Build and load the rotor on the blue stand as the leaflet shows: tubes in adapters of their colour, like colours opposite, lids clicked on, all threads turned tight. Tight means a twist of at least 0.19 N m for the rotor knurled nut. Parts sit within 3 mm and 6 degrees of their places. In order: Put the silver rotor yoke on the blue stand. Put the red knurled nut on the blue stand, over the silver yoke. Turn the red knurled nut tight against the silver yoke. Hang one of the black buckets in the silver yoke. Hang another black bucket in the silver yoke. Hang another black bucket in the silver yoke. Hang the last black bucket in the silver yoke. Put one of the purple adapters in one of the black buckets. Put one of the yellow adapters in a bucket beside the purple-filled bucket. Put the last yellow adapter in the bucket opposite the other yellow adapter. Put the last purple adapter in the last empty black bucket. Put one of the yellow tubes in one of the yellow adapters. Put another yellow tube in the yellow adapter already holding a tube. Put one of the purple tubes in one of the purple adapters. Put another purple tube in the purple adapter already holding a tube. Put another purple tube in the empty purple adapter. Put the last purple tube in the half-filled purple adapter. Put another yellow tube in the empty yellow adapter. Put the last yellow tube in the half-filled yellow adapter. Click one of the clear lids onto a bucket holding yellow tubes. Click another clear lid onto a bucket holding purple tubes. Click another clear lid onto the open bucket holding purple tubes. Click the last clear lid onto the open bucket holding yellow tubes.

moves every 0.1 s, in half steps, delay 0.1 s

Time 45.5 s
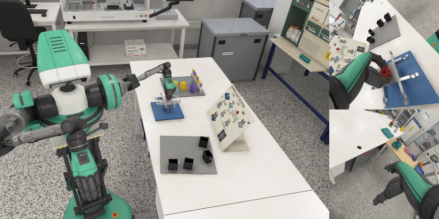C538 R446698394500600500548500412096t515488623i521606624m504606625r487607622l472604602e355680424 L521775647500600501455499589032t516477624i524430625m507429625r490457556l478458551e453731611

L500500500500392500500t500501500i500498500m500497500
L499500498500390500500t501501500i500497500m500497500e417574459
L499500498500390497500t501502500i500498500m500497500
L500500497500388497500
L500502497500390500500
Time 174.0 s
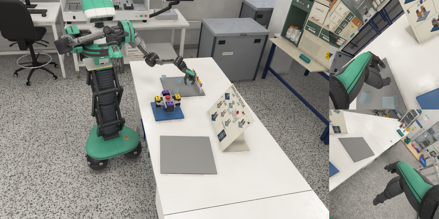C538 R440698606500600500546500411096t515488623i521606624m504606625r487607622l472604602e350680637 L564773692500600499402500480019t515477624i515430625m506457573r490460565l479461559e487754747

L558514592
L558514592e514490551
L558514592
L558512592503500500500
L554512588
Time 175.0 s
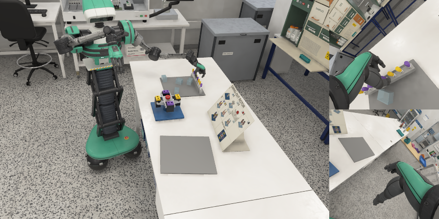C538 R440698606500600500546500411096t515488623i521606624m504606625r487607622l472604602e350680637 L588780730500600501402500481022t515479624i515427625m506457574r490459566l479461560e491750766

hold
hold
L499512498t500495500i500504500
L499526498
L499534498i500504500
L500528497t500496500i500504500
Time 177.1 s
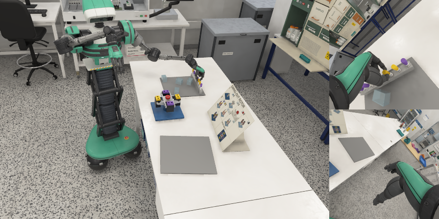C538 R440698606500600500546500411096t515488623i521606624m504606625r487607622l472604602e350680637 L588784729500600501402500481003t515466624i516441625m506456571r490460563l479460556e491751766

L497404497m500500497r500500497l500500498
L489398483500502500500t501491498i502509497m500500497l500500498
L478406467500504500500t501490497i502510496m500500497r500499497l500499498e522476492
L465422446500506500500m500500497l500499498
L457438429500506500500t501489497i501510497m500500497r500499498l500499498
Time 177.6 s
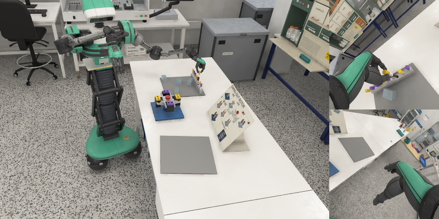C538 R440698606500600500546500411096t515488623i521606624m504606625r487607622l472604602e350680637 L586764726501600501402501482002t515466624i516441625m506456567r490459559l479460553e495746765

L450458417500506503500r500499498
L447472411500508503500m500499498l500499499
L446484410500508500500
L446488410500508500500t501490497r499499499
L445490411498508501500
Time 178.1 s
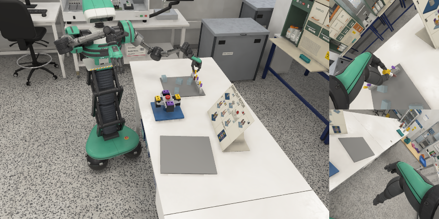C538 R440698606500600500546500411096t515488623i521606624m504606625r487607622l472604602e350680637 L574753705501600501401501488003t515466624i516441625m507455563r490458556l478458551e496745756

L443490409498508501500
L445490408500508500500
L445490408500508500500
L445492408498508501500
L443492409498508501500
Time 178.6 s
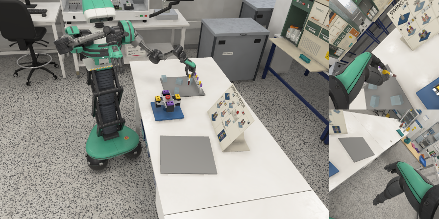C538 R440698606500600500546500411096t515488623i521606624m504606625r487607622l472604602e350680637 L560751681501600501400501495003t515466624i516441625m507455563r490457556l478458551e494745742

L445490411498508501500
L445490411500508500500
L445492411500508500500
L448494415500506500500
L461504434498506501500e485486463
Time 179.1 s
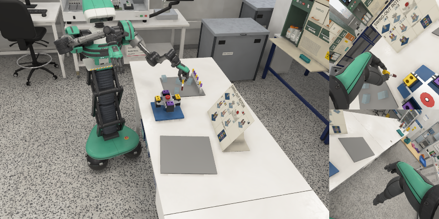C538 R440698606500600500546500411096t515488623i521606624m504606625r487607622l472604602e350680637 L545749658500600501400500502003t515466624i516441625m507455563r490457556l478458551e490742726

L474514456
L488516482499502498500
L496510495
hold
hold
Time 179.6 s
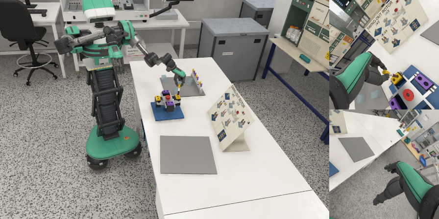C538 R440698606500600500546500411096t515488623i521606624m504606625r487607622l472604602e350680637 L539751648501600500400501505003t515466624i516441625m507455563r490457556l478458551e487741720

hold
L497502497
L496506495502500499500
L497512497
L500518500
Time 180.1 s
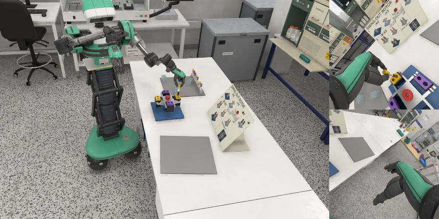C538 R440698606500600500546500411096t515488623i521606624m504606625r487607622l472604602e350680637 L539753647501600501400501505003t515466624i516441625m507455563r490457556l478458551e487741720

L500520500
L500520500
L500528500
L498540501
L498546501
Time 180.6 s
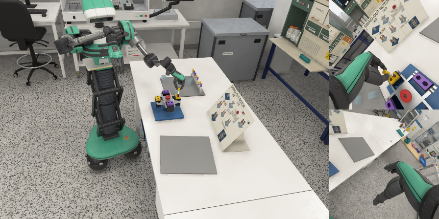C538 R440698606500600500546500411096t515488623i521606624m504606625r487607622l472604602e350680637 L539759647501600501400501505003t515466624i516441625m507455563r490457556l478458551e486743721

L500544500
L500544500
L500542500
L498530501
L500514500
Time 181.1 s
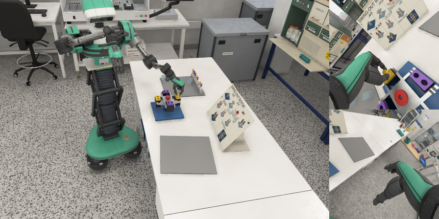C538 R440698606500600500546500411096t515488623i521606624m504606625r487607622l472604602e350680637 L539770647501600501400501505003t515466624i516441625m507455563r490457556l478458551e484747724

L500504500
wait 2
Lt501495498i501505498
L500496500t500499500i500501500
Lt500501500i500499500
L501490502t500502500i500498500
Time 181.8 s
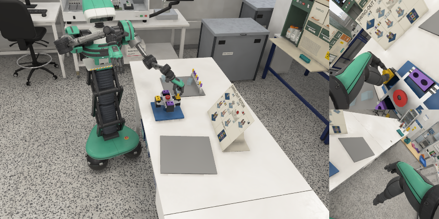C538 R440698606500600500546500411096t515488623i521606624m504606625r487607622l472604602e350680637 L539771647501600501400501505004t515467624i516440625m507455563r490457556l478458551e483748724

L502474506t500502500i500498500
L509460514t500503500i499497500
L529470541t500508500i499492500m500501504r500500503l501502502
L551492572t500510500i499489500r500501504l501503503
L564510593m500501508r500502507l500502505
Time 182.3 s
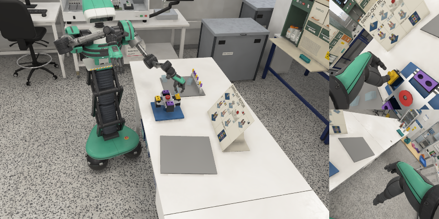C538 R440698605500600500546500411096t515488623i521606624m504606625r487607622l472604602e350680637 L542765651501600501400501505010t515471624i515436626m507455564r490458557l478459551e485747726

L566516596501502502500t500505500m500500505l500501504
L565520594m500500506r500500504e524506576
L565520591r500500502l501500502
L565520591r500500502l501500502
L564518593m500500501
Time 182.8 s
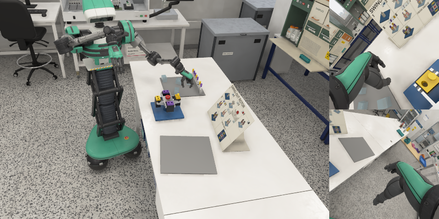C538 R440698606500600500546500411096t515488623i521606624m504606625r487607622l472604602e350680637 L560770677500600501400500506023t515480624i515427626m507456573r490459564l479461557e492749747

L565520594500502500500r500500502l500500502
L565520594
L565520594
L564520593
L565520591
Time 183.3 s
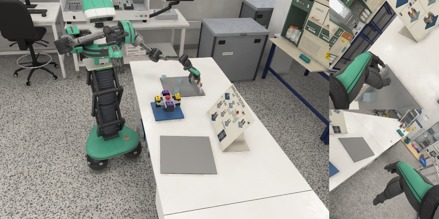C538 R440698606500600500546500411096t515488623i521606624m504606625r487607622l472604602e350680637 L575775698500600501400500507023t515480624i515427626m507456574r490459566l478461560e493749759

L563520588
L552518576
L540514558500502500500
L522512533
L507508512
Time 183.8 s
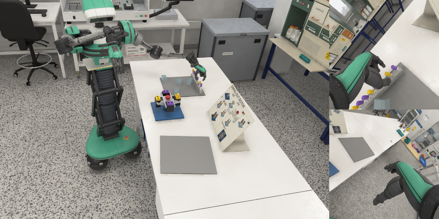C538 R440698606500600500546500411096t515488623i521606624m504606625r487607622l472604602e350680637 L589779719500600501400500507023t515480624i515427626m507456574r490459566l478461560e495746767

hold
hold
hold
hold
L500514500499498498500t500495500i500506500
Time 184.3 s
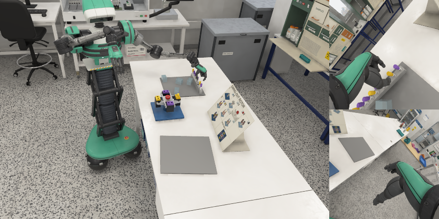C538 R440698605500600500546500411096t515488623i521606624m504606625r487607622l472604602e350680637 L590781720500600501400500508023t515480624i515427626m507456574r490459566l478461560e495746767

L500528500
L498534501i500506500
L498528501t500496500i500506500
L498518501t500496500i500506500
Lt500496500i501506500
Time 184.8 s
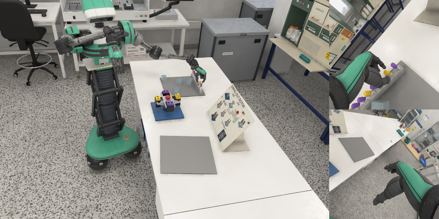C538 R440698606500600500546500411096t515488623i521606624m504606625r487607622l472604602e350680637 L590787721500600501400500507013t515474624i515435626m507456574r490459566l478461560e493748767

Lt500496500i501507500
Lt500496500i501506500
Lt500496500i501507500
Lt500498500i500504500
Lt500496499i501506498r500500499l501500499
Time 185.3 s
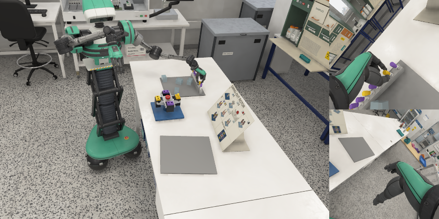C538 R440698606500600500546500411096t515488623i521606624m504606625r487607622l472604602e350680637 L590787721501600501400501507005t515470625i516442627m507456574r490459566l478461560e493748767

Lt500491497i501510496m500500498r500500497l501499498
Lt501488496i502512495m500500497l501500497
L500496500m500500497r500500497l501500497
L500478500t501487497i502512496m500500497r500500497l501500497
L500456500m500500497r500500497
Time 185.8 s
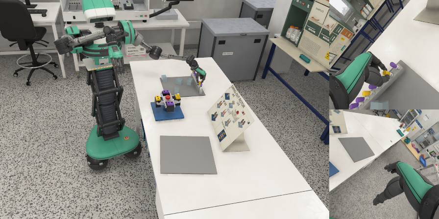C538 R440698606500600500546500411096t515488623i521606624m504606625r487607622l472604602e350680637 L590787721500600501400500507004t515469624i516444626m507456571r490459563l479461557e493748767

L499428498m500500497r500500497l500500498
L495408494m500500497r500500497l500500498
L482404478500502500500e518474503
L468414461500504500500m500500497r500499497l500499498
L453434440500506500500
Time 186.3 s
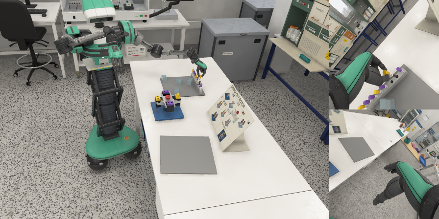C538 R440698606500600500546500411096t515488623i521606624m504606625r487607622l472604602e350680637 L588767718501600501400501508003t515468624i516443626m507456567r490459559l479461553e497742768

L443454428500508503500m500500497
L438472419500510503500
L437478417500510503500t502488496m500499498r500499499l500499499
L434482417500508500500
L434482417500508500500
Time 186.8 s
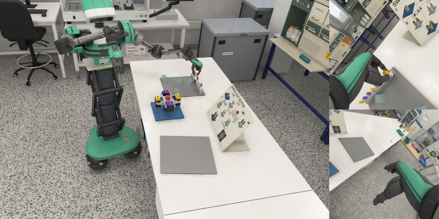C538 R440698606500600500546500411096t515488623i521606624m504606625r487607622l472604602e350680637 L573757699500600501401500515004t515468624i516443626m507455563r490458557l478459551e497743760

L435484418498510501500
L437482417500510503500
L437482417500508503500
L437482417500508500500
L435482418500510500500
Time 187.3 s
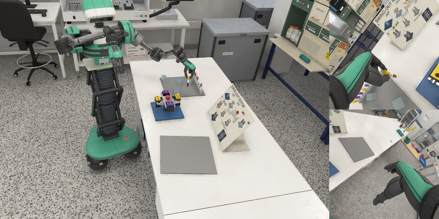C538 R440698606500600500546500411096t515488623i521606624m504606625r487607622l472604602e350680637 L556753677500600501402500522004t515468624i516443626m507455563r490458556l478459551e496744747

L435482418498510501500
L435484418498508501500
L439488423500508500500
L454498442500506500500
L469508463498504501500
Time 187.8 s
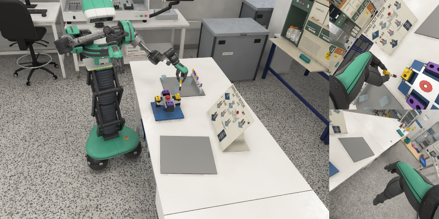C538 R440698606500600500546500411096t515488623i521606624m504606625r487607622l472604602e350680637 L541749657500600501404500530004t515468624i516443626m507455563r490458556l478459551e493743733

L486514483
L496510495
hold
hold
hold
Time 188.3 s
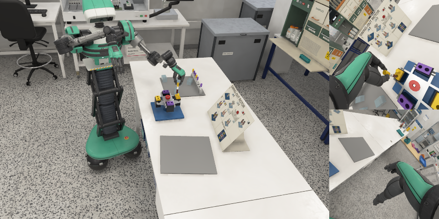C538 R440698606500600500546500411096t515488623i521606624m504606625r487607622l472604602e350680637 L538752653499600500405499530004t515468624i516443626m507455563r490458556l478459551e491744732

L502502499
L503506497502500499500
L502512499
L500518500
L500520500
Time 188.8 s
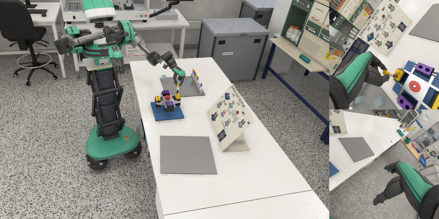C538 R440698606500600500546500411096t515488623i521606624m504606625r487607622l472604602e350680637 L538753653500600501405500530004t515468624i516443626m507455563r490458556l478459551e491744732

L500522500
L500528500
L498540501e498512517
L500544500
L501546502499500498500
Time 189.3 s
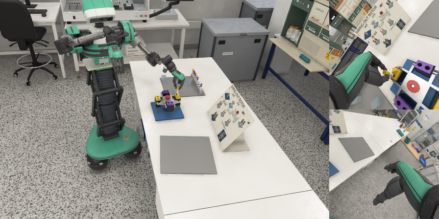C538 R440698605500600500546500411096t515488623i521606624m504606625r487607622l472604602e350680637 L538762653500600501405500531004t515468624i516443626m507455563r490458556l478459551e490746734

L500544500
L498542501
L498530501
L500516500
hold
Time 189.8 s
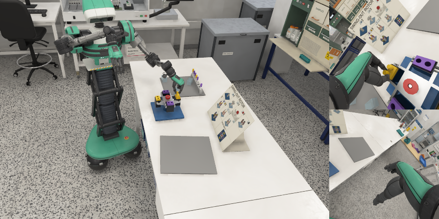C538 R440698606500600500546500411096t515488623i521606624m504606625r487607622l472604602e350681637 L538771653500600500405500531004t515468624i516443626m507455563r490458556l478459551e489750737

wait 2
L500498500t501494499i501507498
L500496500t500499500i500501500
L500494500t500501500i500499500
L500490500t500501500i500498500
L500474503t500502499i500498499
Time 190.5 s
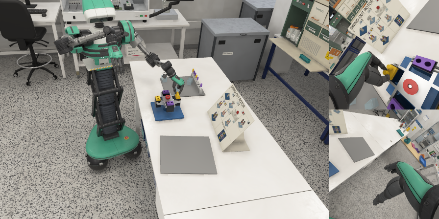C538 R440698606500600500546500411096t515488623i521606624m504606625r487607622l472604602e350681637 L538771653500600500405500531006t515470625i516442626m507455563r490458556l478459551e489750737

L503462510500502500500t500503500i499497500
L523472541500504500500t500508500i499489500m500501504r500501502l500500502
L543494574501506502500t500512500i499486499r500502506l500501503
L553512596501508502500t500508500i500489499m500501508l501502506
L556516599500510500500t500503500m499500505
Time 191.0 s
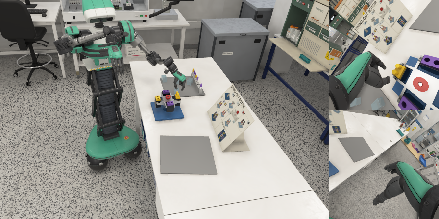C538 R440698605500600500546500411096t515488623i521606624m504606625r487607622l472604602e350681637 L543766660500600500406500533018t515477624i515432626m507456566r490459559l478459553e491749743

L556516599500510500500t500499500m499500506r500500502l500500503
L555516598500510500500r500500502l500500502
L553516596500508500500r500500502l500500502
L555516595500508500500m500500502r500500502
L556516596500508500500r500500502l500500501
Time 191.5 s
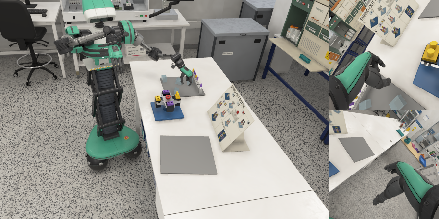C538 R440698606500600500546500411096t515488623i521606624m504606625r487607622l472604602e350681637 L558771688500600500409500541023t515480624i515426625m506456573r490460564l479461559e492749768

L555518598500510500500
L555518598501510502500
L555516598503508500500
L555516598502508499500
L553518596500508500500
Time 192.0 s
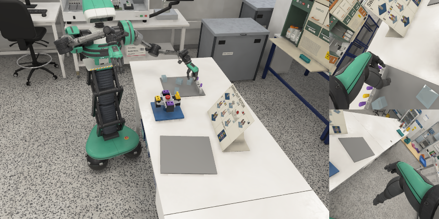C538 R440698606500600500546500411096t515488623i521606624m504606625r487607622l472604602e350681637 L571775711500600501412500548023t515480624i515426625m506457574r490460566l478461559e490747779

L555518595500508500500
L552516592502508499500
L544514578502508499500
L533514559500506500500
L518510532
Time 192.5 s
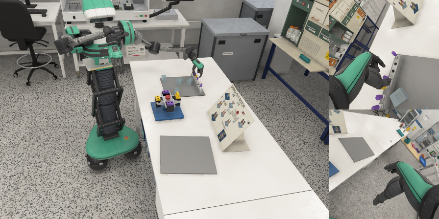C538 R440698606500600500546500411096t515488623i521606624m504606625r487607622l472604602e350681637 L584779734500600501416500555023t515480624i515426625m506457574r490460566l478461559e490744784

L506508511
hold
hold
hold
hold
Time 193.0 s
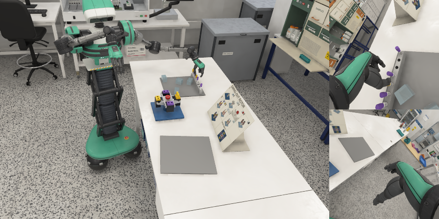C538 R440698606500600500546500411096t515488623i521606624m504606625r487607622l472604602e350681637 L586781738500600501417500556023t515480624i515426625m506457574r490460566l478461559e491743784

L498512501t500496500i500504500
L498524501
L497530500t500496500i500504500
L499526498500502497500t500496500i500504500
L497516500i500504500
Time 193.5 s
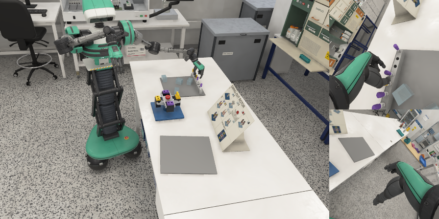C538 R440698606500600500546500411096t515488623i521606624m504606625r487607622l472604602e350681637 L586785738500600501417500556017t515476624i515430625m506457574r490460566l478461559e490745784

L498506501500500500500t500497500i500504500
Lt500496500i500504500
Li500504500
Lt500496500i500504500
Lt500496500i500505500
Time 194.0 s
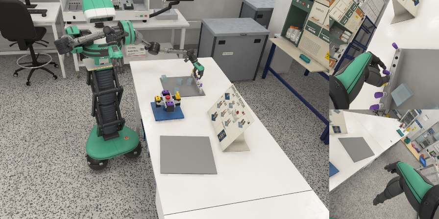C538 R440698606500600500546500411096t515488623i521606624m504606625r487607622l472604602e350681637 L586787738501600501417500556008t515470624i516436625m506457574r490460566l478461559e489745784

Li500505500
Lt499496500i500505500
Lt499498500
Lt500496499i500504499m500500499
Lt501492497i501508497m500500497r500500498l501500498
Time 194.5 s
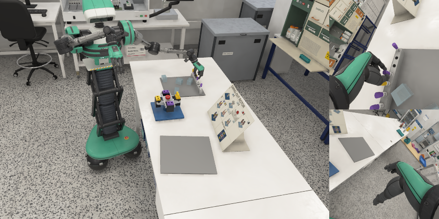C538 R440698606500600500546500411096t515488623i521606624m504606625r487607622l472604602e350681637 L586787738501600501417500556004t515468625i516440626m506456574r490460566l478461559e489745784

L500496500t502489496i502511496r500500497
L500480500m500500497l501499497
L500456500t502488497i502511497m500500497r500500497
L499428498t501489497i502511496m500500497r500500497l500500498
L493408495m500500497r500500497l500500498e514470514
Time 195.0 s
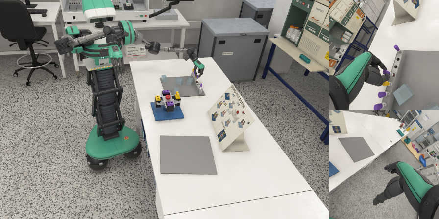C538 R440698606500600500546500411096t515488623i521606624m504606625r487607622l472604602e350681637 L586781738501600501417500556002t515467624i516441626m506456570r490460562l479460556e490744785

L481404480500502500500
L463416461500504500500m500500497r500500497l500499498
L447440442500506500500
L437458430501506502500m500500497r500499497l500499498
L430476425500508503500
